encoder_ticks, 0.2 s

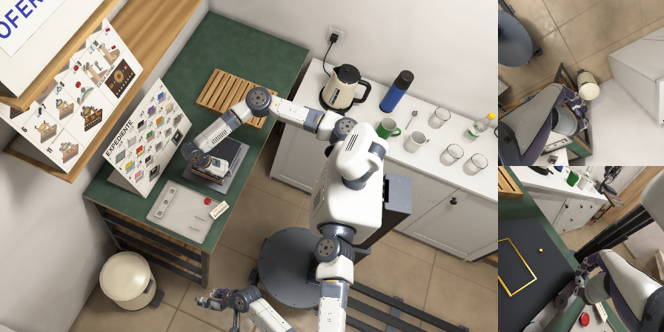R joints 84 19 -107 68 117 -100 -143, 504 -129 91, -2 2 -100, -99 -17 2, 16, tips 15 32 124, 24 62 125, 6 63 125, -10 40 61, -21 39 55. L joints 44 95 -70 131 46 -43 -124, 463 404 159, 95 -3 -31, 31 1 95, 10, tips 15 -34 124, 24 -59 125, 7 -60 125, -10 -40 66, -21 -39 59. Torso joints 778. Camera 398 645 1703, -1 -46 -89, -98 -17 10
3009,2262,828,2817,3376,913,416,16,15,32,124,24,62,125,6,63,125,-10,40,61,-21,39,55,2551,3130,1254,3533,2569,1560,632,10,15,-34,124,24,-59,125,7,-60,125,-10,-40,66,-21,-39,59,778

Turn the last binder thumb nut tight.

2997,2339,854,2848,3458,1024,636,1,17,46,120,23,56,123,6,55,122,-10,40,59,-21,39,53,2553,3130,1256,3535,2572,1558,631,10,15,-34,124,24,-59,125,6,-60,125,-10,-40,65,-21,-39,59,777
